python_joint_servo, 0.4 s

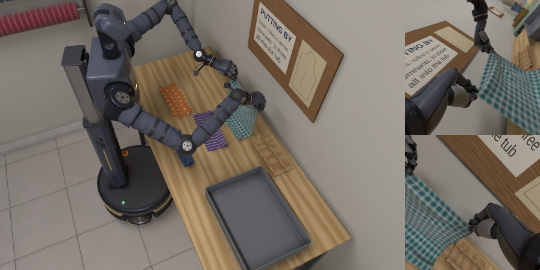R joints 60 26 -43 81 49 -65 5, 702 -120 227, 20 9 -98, 84 50 22, 0, tips 13 49 124, 22 54 127, 3 54 126, -12 47 122, -28 50 110. L joints 104 42 -130 108 153 34 -70, 634 99 221, 67 -17 -73, -49 63 -60, 0, tips 14 -43 124, 22 -51 126, 6 -49 127, -13 -47 121, -28 -49 109. Torso joints 700. Base. Camera 301 -1175 1414, 8 60 -79, 99 -12 1
right.servo_j([1.043, 0.449, -0.747, 1.407, 0.858, -1.130, 0.086])
right.gripper.move(0.000)
right.move_thumb(0.013, 0.049, 0.124)
right.move_index(0.022, 0.054, 0.127)
right.move_middle(0.003, 0.054, 0.126)
right.move_ring(-0.012, 0.047, 0.122)
right.move_little(-0.028, 0.050, 0.110)
left.servo_j([1.810, 0.732, -2.264, 1.889, 2.673, 0.597, -1.230])
left.gripper.move(0.000)
left.move_thumb(0.014, -0.043, 0.124)
left.move_index(0.022, -0.051, 0.126)
left.move_middle(0.006, -0.049, 0.127)
left.move_ring(-0.013, -0.047, 0.121)
left.move_little(-0.028, -0.049, 0.109)
torso.move(0.700)
base.move(0.000, 0.000, 0.000)

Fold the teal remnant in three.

right.servo_j([1.036, 0.407, -0.767, 1.327, 0.812, -1.110, 0.110])
right.gripper.move(0.001)
right.move_thumb(0.020, 0.083, 0.106)
right.move_index(0.019, 0.030, 0.115)
right.move_middle(0.005, 0.043, 0.121)
right.move_little(-0.028, 0.049, 0.110)
left.servo_j([1.778, 0.685, -2.278, 1.825, 2.744, 0.592, -1.211])
left.move_thumb(0.020, -0.075, 0.105)
left.move_index(0.019, -0.028, 0.115)
left.move_middle(0.005, -0.037, 0.120)
